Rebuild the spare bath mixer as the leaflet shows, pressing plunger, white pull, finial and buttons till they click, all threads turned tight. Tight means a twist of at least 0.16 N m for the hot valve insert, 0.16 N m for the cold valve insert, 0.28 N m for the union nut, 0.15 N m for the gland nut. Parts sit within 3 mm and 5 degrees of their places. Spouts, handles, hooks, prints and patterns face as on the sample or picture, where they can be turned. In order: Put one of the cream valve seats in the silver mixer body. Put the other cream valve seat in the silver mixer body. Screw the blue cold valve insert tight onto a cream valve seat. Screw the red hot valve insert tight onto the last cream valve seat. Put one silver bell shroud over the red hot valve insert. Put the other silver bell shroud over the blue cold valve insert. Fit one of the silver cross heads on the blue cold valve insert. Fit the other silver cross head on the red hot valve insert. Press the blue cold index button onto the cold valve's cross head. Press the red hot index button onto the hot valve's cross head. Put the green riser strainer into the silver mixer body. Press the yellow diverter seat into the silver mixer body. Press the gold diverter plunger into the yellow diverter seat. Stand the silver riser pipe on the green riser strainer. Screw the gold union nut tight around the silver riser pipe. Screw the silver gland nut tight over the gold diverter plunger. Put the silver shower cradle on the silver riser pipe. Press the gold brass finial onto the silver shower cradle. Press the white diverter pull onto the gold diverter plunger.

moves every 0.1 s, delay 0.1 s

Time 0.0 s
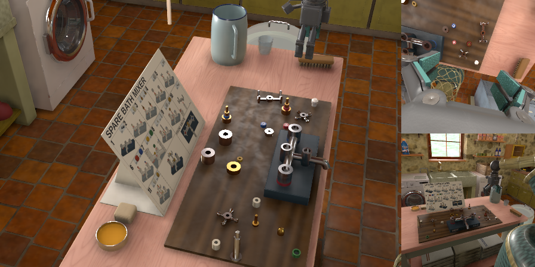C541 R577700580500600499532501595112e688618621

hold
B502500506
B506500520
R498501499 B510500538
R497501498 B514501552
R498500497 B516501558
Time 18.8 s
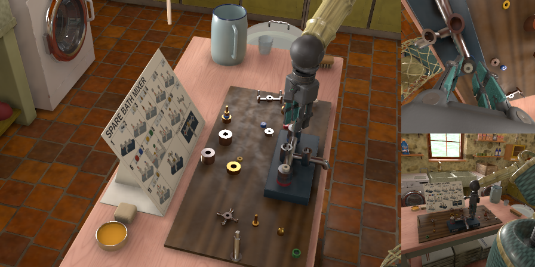C541 R568735537500600499441501580031e640631622

R466490523500465500500e491524515
R461496527500461500500e487527515
R459501528500460500500e484527512
R459504527500461500520e483526509
R460507527500461501500e483526507
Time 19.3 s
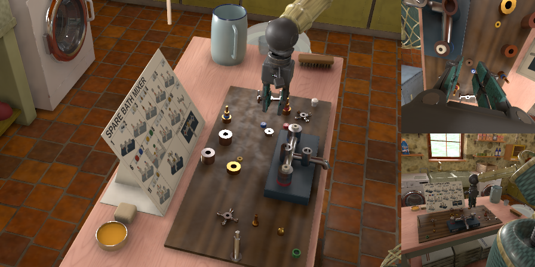C541 R550730549501600499404501530031e635643629

R461508527501461501500e483525505
R461510527501461501500e483524503
R461513526500461501500e483524502
R465515523500464501500e484522501
R472516519500469501500e486519500
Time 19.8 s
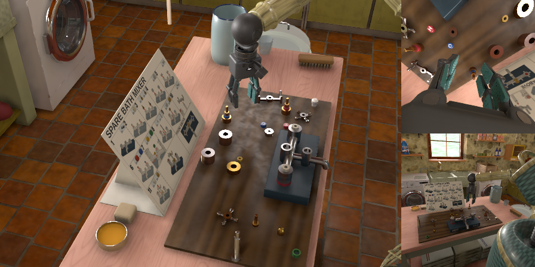C541 R529735564501600499409501458051e626657632

R481515512500477501500e490515500
R489513506501485501500e493511500
R496508502501492501500
hold
hold
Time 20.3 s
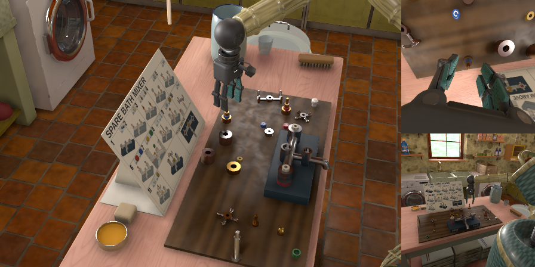C541 R520742571501600500431500428051e621664632

hold
R500500499500500500500
hold
R500505500
R500516500
R499526500
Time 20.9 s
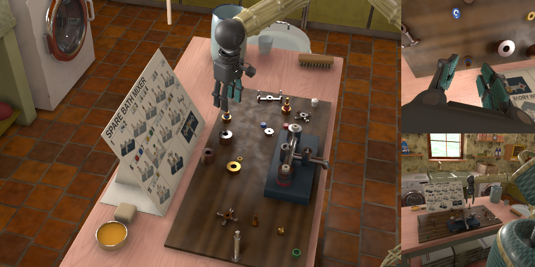C541 R520742571500600500431500427051e621664632

R499531500
R500528499
R501521499e497511503
R501513499
R500506500
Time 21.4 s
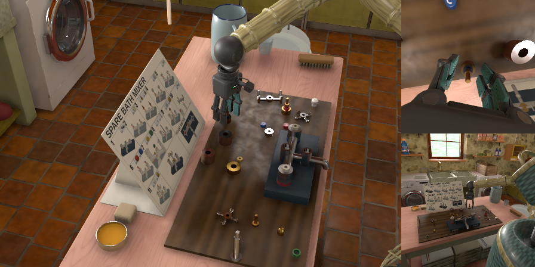C541 R520756570501600500431500427051e618669632

R500502500
hold
R500500500500500500460
R500499500500500500460
R500499499500500500460
